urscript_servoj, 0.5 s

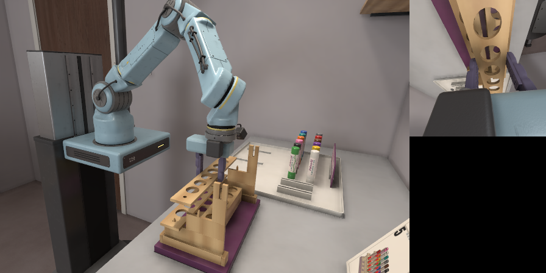R joints 1 47 -32 92 14 58 30, 586 -203 134, 1 -1 -100, -100 -1 -1, 43. Torso joints 590. Base. Camera 773 -691 382, -40 87 -28, 90 43 4
servoj([0.0183, 0.8119, -0.5549, 1.6015, 0.2496, 1.0107, 0.5202])
rq_move(101)
set_torso([0.590])
set_base([0.000, 0.000, 0.0000])

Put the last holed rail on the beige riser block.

servoj([0.0303, 0.8863, -0.5427, 1.4718, 0.2254, 1.0853, 0.5363])
rq_move(136)
